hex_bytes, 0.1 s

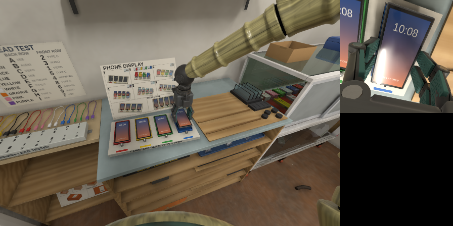R 65 479 539, 1 100 0, 97 -1 24, 70. Base. Camera 1391, 0 65 76, 100 0 0

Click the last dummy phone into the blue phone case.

800800800800800800725800800800
